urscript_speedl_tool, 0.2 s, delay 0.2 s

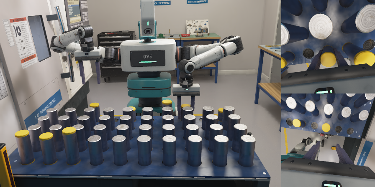R -277 386 1303, 0 100 0, -100 0 8, 70. L 205 557 1195, 0 100 0, -100 0 8, 50. Camera 579, -1 34 94, 100 4 0

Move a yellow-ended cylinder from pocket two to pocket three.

speedl(in_tool([0.000, 0.000, 0.000, 0.00, 0.00, 0.00]), a=5) # right
rq_move(116) # right
speedl(in_tool([0.000, 0.000, -0.002, 0.00, 0.00, 0.00]), a=5) # left
rq_move(107) # left
